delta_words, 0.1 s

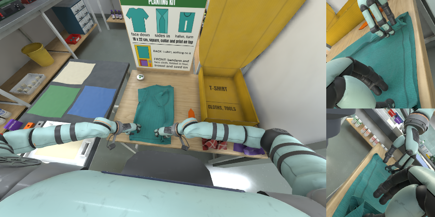R -14 609 184, -20 98 4, -96 -21 18, 26, tips 13 20 104, 18 59 105, 3 59 105. L -165 611 204, 2 100 1, -88 2 -48, 16, tips 14 -29 102, 17 -56 104, 4 -59 104. Base. Head 7 55. Camera 1416, -1 86 51, 100 1 0

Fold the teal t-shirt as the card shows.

R left 5 up 6t500499500i500500500m500501499 L left 1 up 15 away 9 open 16t499512502i500494501m500497501
